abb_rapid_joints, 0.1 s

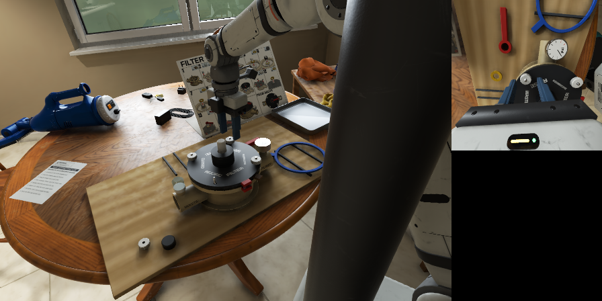R joints -66 28 87 1 64 80, 295 524 149, -1 1 -100, -25 -97 0, 44. Torso joints 355. Base. Camera -214 145 529, 64 51 -57, 56 -82 -10
MoveAbsJ [-65.6,28.5,87.2,0.8,64.2,79.5], vmax, fine, tool0;
g_MoveTo 43.6;
Set_torso [355.0];
Set_base [0.0,0.0,0.0];

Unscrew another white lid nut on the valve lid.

MoveAbsJ [-65.6,29.1,87.9,0.8,62.8,79.5], vmax, fine, tool0;
